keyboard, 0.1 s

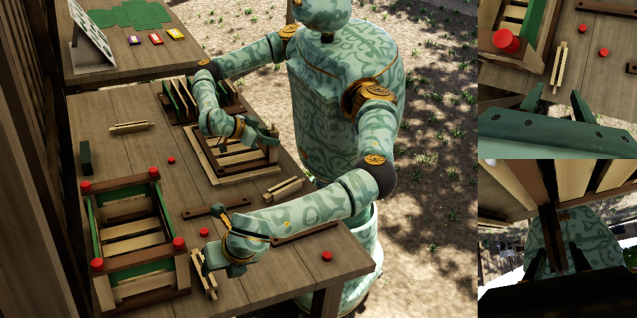R 102 766 1172, 84 45 31, -35 -1 94, 45. L -44 771 660, -31 88 36, 91 17 37, 54. Base. Camera 869, 0 59 81, 100 0 0

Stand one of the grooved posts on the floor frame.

R> a1 z7 L> a2 f4 w1
